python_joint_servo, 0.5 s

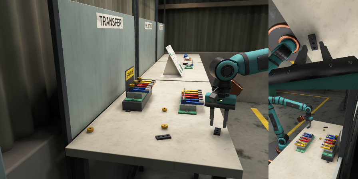R joints 9 -20 122 0 78 114, 440 -58 40, 0 0 -100, 84 -54 0, 38. Base. Camera 869 699 406, -11 -96 -26, -99 12 -2
arm.servo_j([0.151, -0.352, 2.132, -0.001, 1.365, 1.987])
arm.gripper.move(0.038)
base.move(0.000, 0.000, 0.000)

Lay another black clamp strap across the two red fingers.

arm.servo_j([0.154, -0.346, 2.169, -0.001, 1.323, 1.993])
